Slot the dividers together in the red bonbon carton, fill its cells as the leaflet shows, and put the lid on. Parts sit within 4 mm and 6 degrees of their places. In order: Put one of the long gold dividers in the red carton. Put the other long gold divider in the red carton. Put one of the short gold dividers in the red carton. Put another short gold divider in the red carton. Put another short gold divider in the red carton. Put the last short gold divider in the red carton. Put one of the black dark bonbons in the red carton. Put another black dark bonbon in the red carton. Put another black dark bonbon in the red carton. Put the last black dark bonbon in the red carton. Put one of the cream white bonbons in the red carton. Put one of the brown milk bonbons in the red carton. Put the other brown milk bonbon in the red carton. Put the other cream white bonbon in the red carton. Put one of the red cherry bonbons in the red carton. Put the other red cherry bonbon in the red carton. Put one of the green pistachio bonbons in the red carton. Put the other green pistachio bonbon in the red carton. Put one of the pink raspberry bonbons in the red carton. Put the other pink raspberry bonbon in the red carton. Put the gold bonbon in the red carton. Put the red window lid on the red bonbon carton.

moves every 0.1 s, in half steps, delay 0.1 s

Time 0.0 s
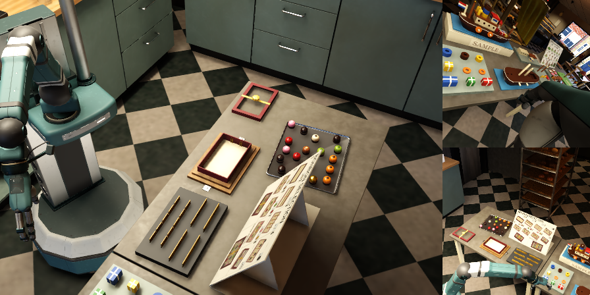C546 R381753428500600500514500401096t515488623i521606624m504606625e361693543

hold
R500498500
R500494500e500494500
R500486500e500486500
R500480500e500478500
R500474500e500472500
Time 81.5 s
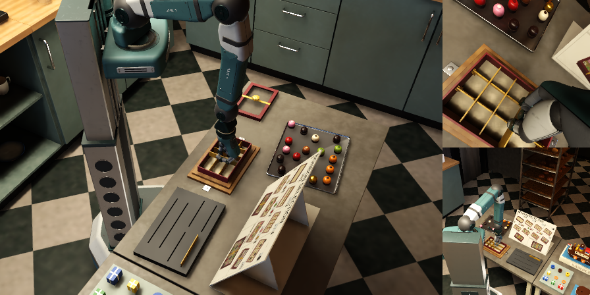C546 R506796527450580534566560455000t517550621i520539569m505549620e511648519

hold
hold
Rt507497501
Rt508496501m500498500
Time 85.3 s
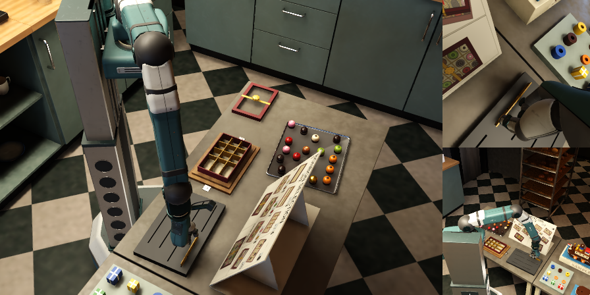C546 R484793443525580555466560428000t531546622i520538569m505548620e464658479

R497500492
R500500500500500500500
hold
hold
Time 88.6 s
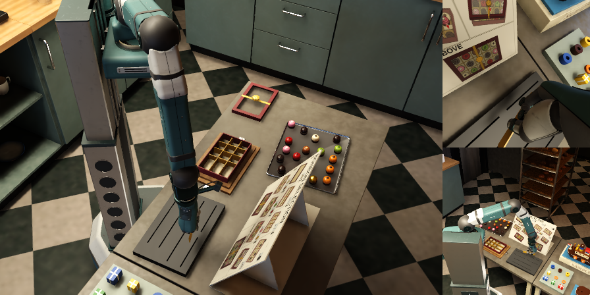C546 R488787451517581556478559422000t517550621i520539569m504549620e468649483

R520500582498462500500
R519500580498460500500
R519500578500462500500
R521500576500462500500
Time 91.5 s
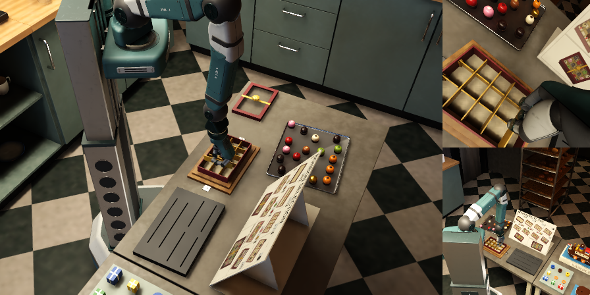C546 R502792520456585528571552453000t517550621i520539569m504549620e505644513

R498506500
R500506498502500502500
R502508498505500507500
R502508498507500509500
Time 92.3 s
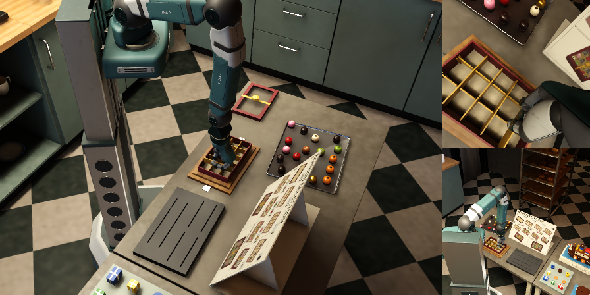C546 R502795519451581532568558456000t517550621i520539569m504549620e506647512

hold
R500500500
hold
Rt507497500m501499500
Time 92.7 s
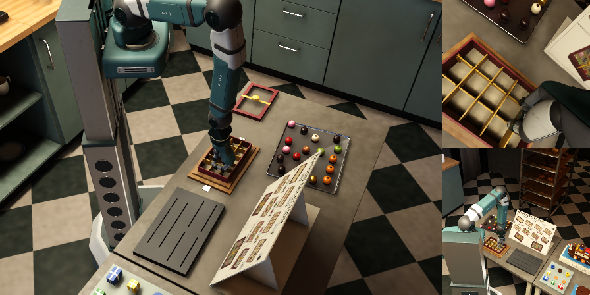C546 R501796519451581532568559456000t517550621i520539569m504549620e506648512

Rt509496500
Rt508496500
Rt507498500
Rt507500500
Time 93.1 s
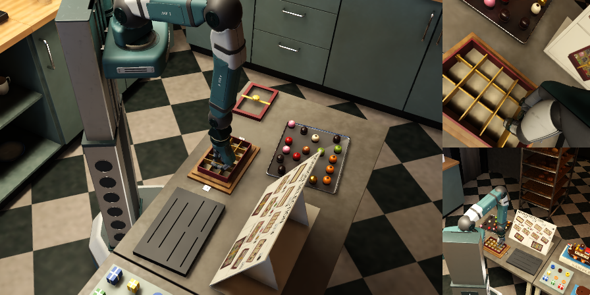C546 R501796519451581532568559456000t524547621i520538569m505548620e506648512

hold
Rt503501500m499500500
hold
Rt500501500
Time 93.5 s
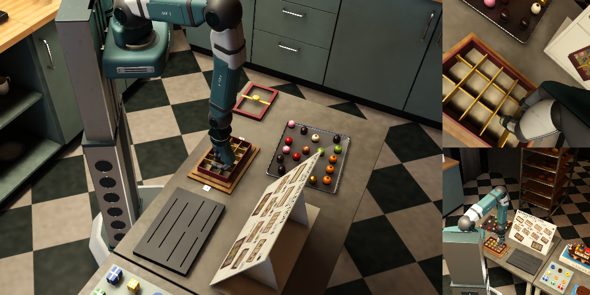C546 R501796519451581532568559456000t531546621i520538569m505548620e506648512

hold
hold
Rt487504499
hold
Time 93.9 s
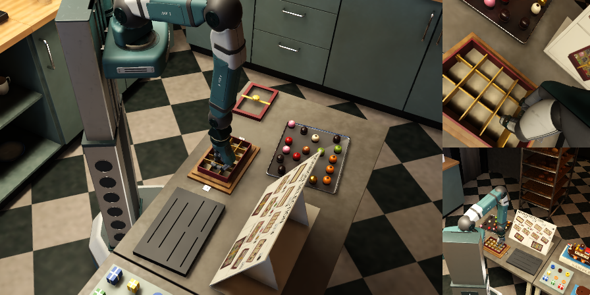C546 R501796519451581532568559456000t531546621i520538569m504548620e506648512

hold
hold
Rt496504498m501501500
Rt495507497
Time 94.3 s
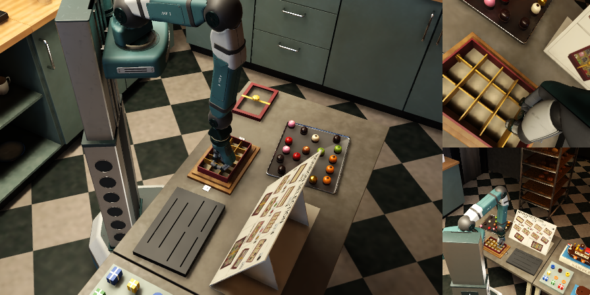C546 R501796519451581532568559456000t519548621i520538569m504548620e506648512

Rt494508496
Rt493509496
Rm500499500
Rt492508496m500498500
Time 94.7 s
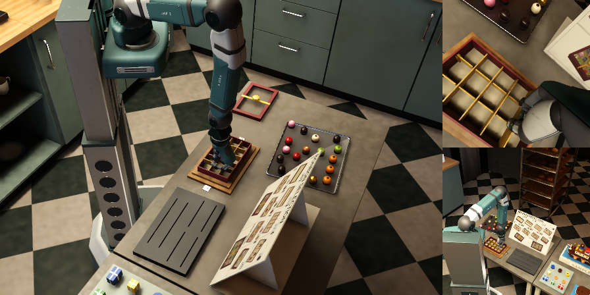C546 R501796519451581532568559456000t518550620i520539568m505549620e506648512

hold
hold
hold
R500500498
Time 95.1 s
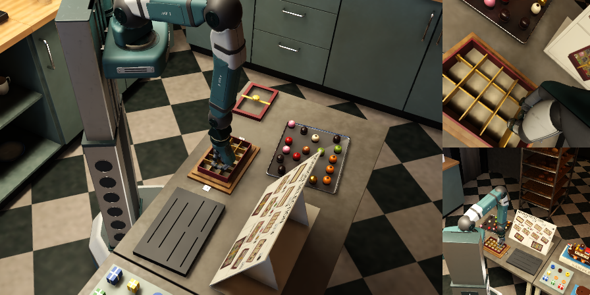C546 R501796519451581532568559456000t517550620i520539568m505549621e506648512

R498500496
hold
hold
hold
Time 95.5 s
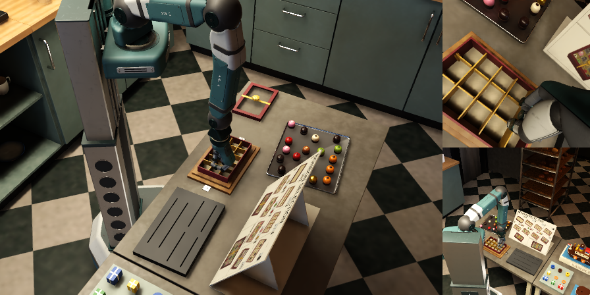C546 R501796518451581532568559456000t517550621i520539568m505549621e506648511

Rt509497501m499498499
Rt508496501m499498498
Rt508495501m499497498
Rt507498500m500499499
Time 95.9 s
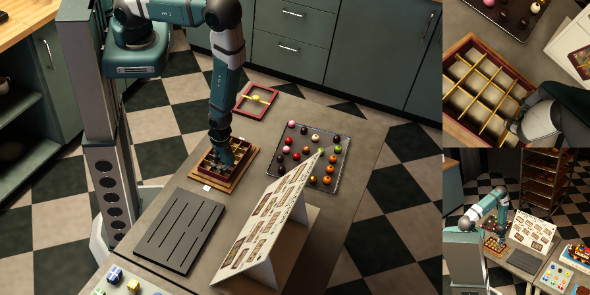C546 R501796518451581532568559456000t524547622i520538569m504547619e506648511

Rt507501500m500501501
Rt505502499m501502501
hold
hold
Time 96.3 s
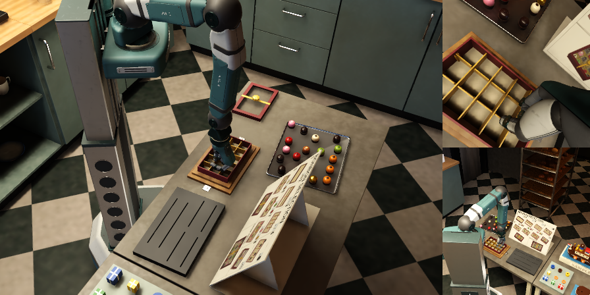C546 R501796518451581532568559456000t531546621i520538569m504548620e506648511

Rt500501500
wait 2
R498486498500502500500
R498468496
R502440502498500498500
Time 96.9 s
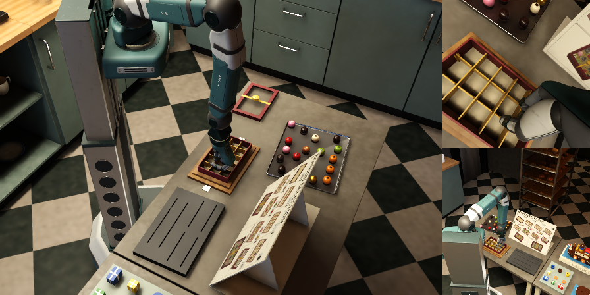C546 R501795518451581532568559456000t531547621i520538569m505548620e505647511

R509424511497496494500
R520442522489492485500
R527472531484488476500
R529490533481488470500
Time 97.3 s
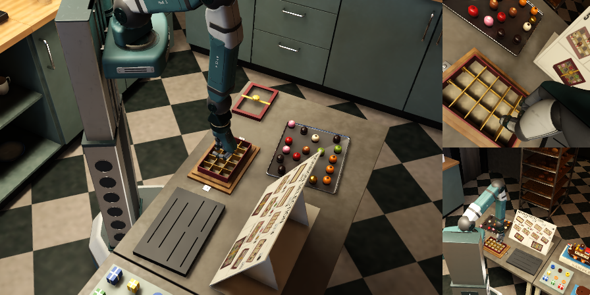C546 R503783519454584529571555455000t531546622i520538569m505548620e503634517

R531496533481488468500
R531498535483488468500
R531498535485488468500
R529498535485488466500
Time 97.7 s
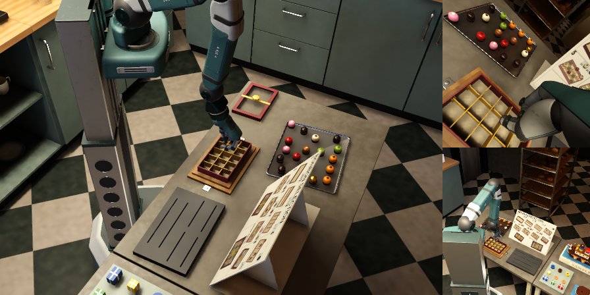C546 R510781526474596512586528457000t531546622i520538569m505548620e507635524

R529498533487490467500
R524500526490492473500
R514500519494494481500
R507500511497496490500
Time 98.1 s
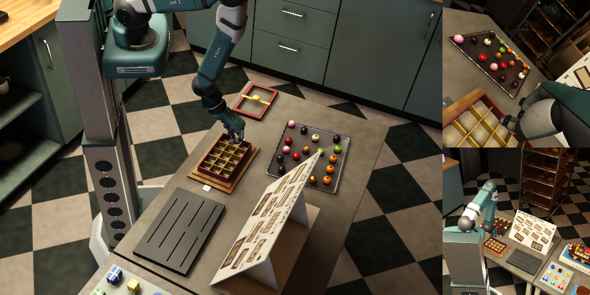C546 R517781532495600501592505462000t531546622i520538569m505548620e513642530

hold
hold
hold
Rt501499500i500498504
Rt499487504i500498526m500496496
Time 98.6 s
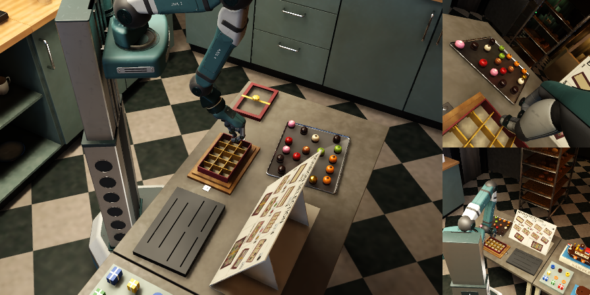C546 R518781533500600500593500464000t531546622i520538569m505548620e515644531

Rt494467506i500521551m501490477
Rt488452502i498556553m501493462
Rt488462498i498564534m501500462
Rt489471496i496547506
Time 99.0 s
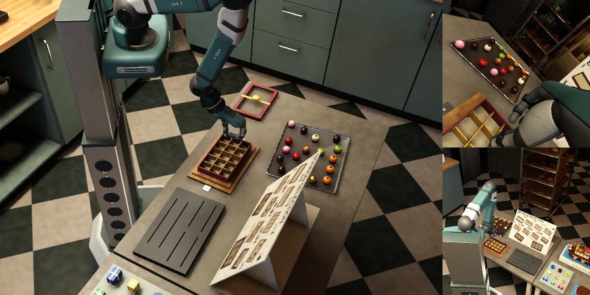C546 R518781534500600500593500464031t523509627i520571626m506539589e515644531

Ri497521497
Ri497509497m500501498
hold
R508502499t500511501i499487501
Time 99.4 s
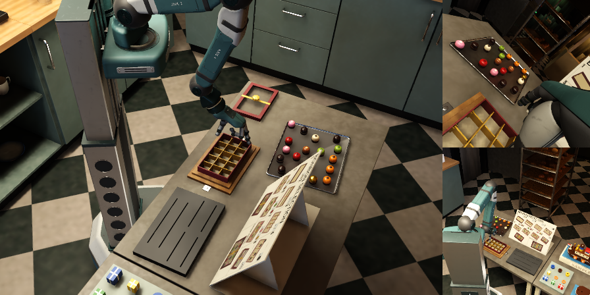C546 R518781533500600500593500464070t515488623i516603625m506543575e515644531

R522504498500498500500t500516501i500488501
R544508498500496500500t500514499i500490500
R569512496500494500500t500510494i500491490
R587516496500492500500t500511486i500490485
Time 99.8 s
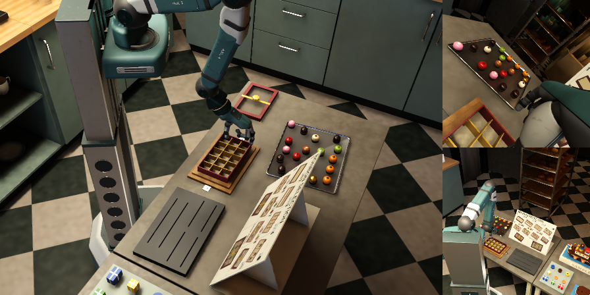C546 R523782533500600500594500465049t515502624i515591626m506543575e515643532

R593516495500492500500t501511484i501490483
R593516495500494500500t501511488i501491490
R593516495500494500500t500506495i500501500
R591520496500494498500t500504499i500498501m500500498
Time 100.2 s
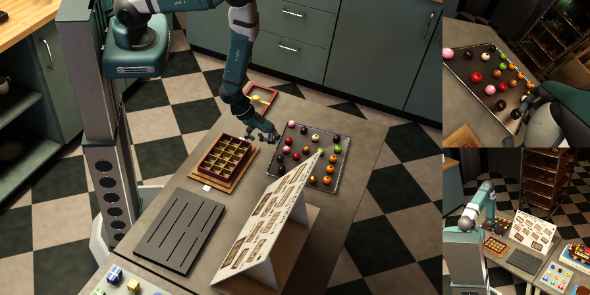C546 R542785532500600500595500470029t516516609i516577608m506543575e517644536

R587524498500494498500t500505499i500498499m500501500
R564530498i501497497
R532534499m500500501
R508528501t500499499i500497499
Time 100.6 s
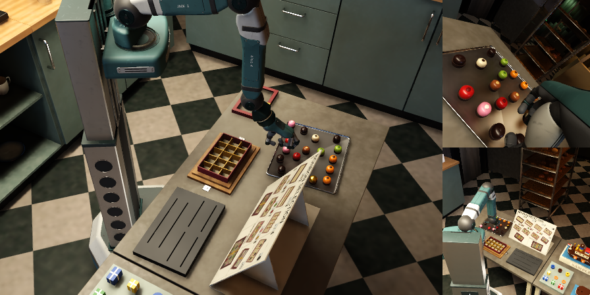C546 R560791531500600500596500474022t516522607i516575608m506544574e520651538

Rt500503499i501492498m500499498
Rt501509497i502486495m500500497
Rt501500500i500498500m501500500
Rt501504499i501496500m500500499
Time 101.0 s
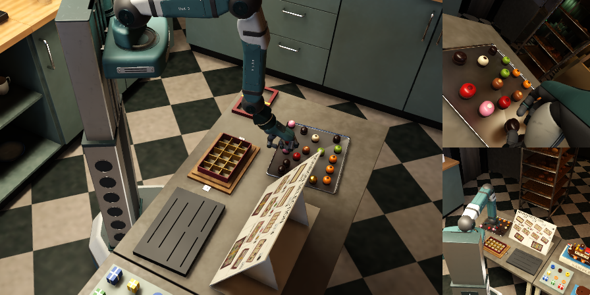C546 R561794532500600500596500474012t517527605i518565605m506543572e521654539

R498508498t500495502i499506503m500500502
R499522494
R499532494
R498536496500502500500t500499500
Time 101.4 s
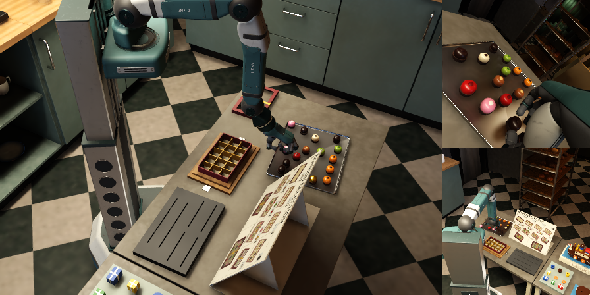C546 R561797531500600500596500474017t517524606i517570607m506543574e521656538

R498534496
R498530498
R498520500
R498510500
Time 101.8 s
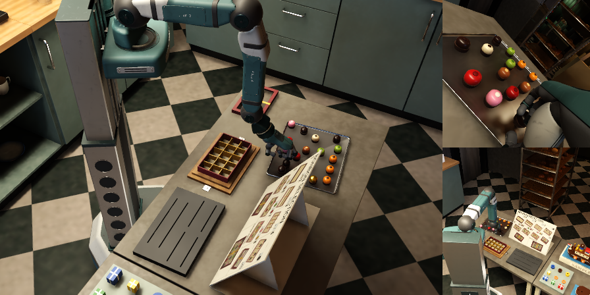C546 R560804530500600500596500473018t517524606i517570608m506543574e522663537

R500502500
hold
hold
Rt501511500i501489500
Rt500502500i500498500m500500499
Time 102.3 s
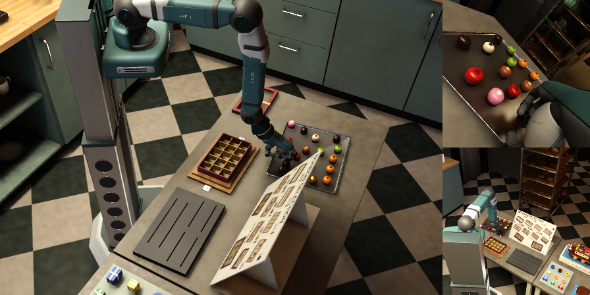C546 R560805530500600500596500473018t517524606i517570608m506543574e522665537

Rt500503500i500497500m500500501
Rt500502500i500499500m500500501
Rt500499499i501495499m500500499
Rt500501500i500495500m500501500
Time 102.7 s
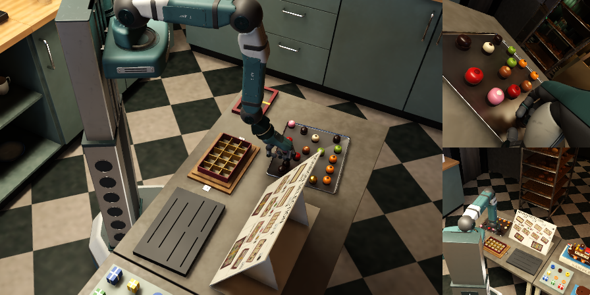C546 R560805530500600500596500473009t517529607i517565608m506543575e522665537

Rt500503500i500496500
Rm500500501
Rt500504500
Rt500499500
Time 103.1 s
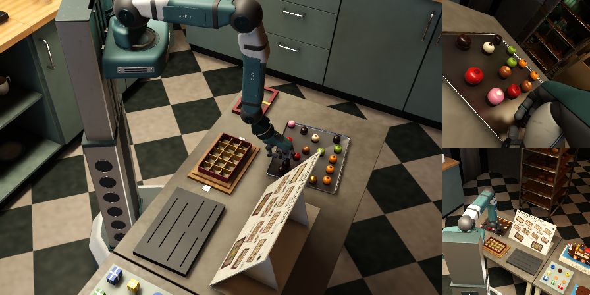C546 R560805530500600500596500473005t517532606i518561608m506544574e522665537

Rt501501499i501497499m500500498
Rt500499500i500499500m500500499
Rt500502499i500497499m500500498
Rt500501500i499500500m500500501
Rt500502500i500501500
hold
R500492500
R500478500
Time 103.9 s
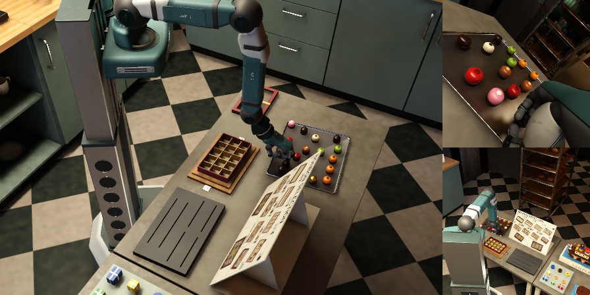C546 R560805530500600500596500473002t518534606i518560608m506543574e522665537

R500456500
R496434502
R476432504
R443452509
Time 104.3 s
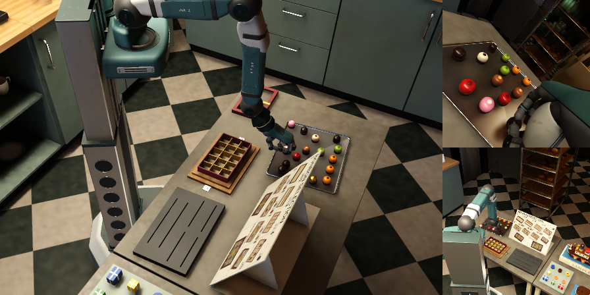C546 R560794531501600500596499473002t518534606i518560608m506543574e521656538

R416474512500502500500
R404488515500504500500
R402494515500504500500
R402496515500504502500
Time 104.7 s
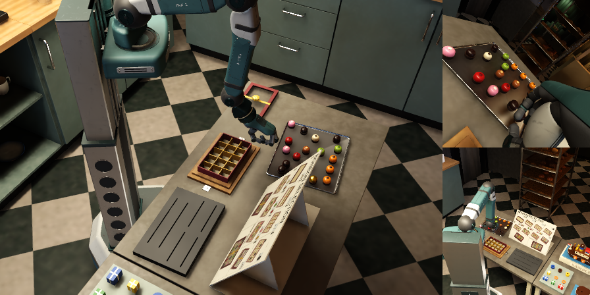C546 R544789533501600500596499471002t518534606i518560608m506543574e518648537

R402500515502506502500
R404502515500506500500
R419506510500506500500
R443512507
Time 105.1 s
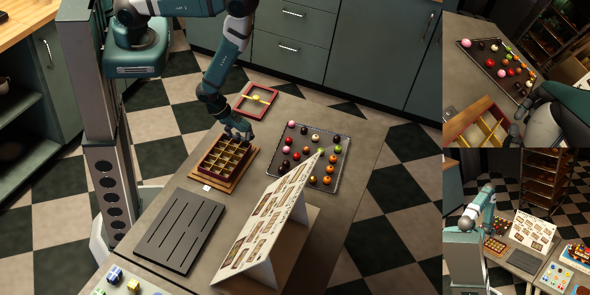C546 R521788536501600500595499467002t518534606i518560608m506543574e518651534

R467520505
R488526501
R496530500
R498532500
